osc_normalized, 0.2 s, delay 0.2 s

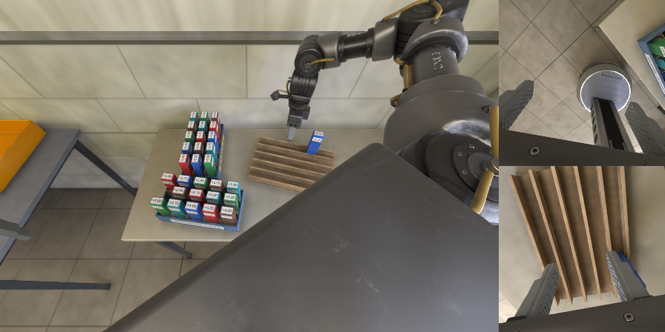R 448 -476 1058, -1 0 -100, 66 -75 -1, 58. L 430 329 1237, 0 0 -100, 0 -100 0, 110. Base. Head -35 57. Camera 107 -40 1620, 44 -31 -84, -57 -82 0

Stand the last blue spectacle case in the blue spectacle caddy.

[-0.079, -0.291, -0.056, -0.004, 0.013, -0.018, -0.06, 0.000, 0.000, 0.000, 0.000, 0.000, 0.000, -1.00, 0.000, 0.000, 0.000, 0.000, 0.000]
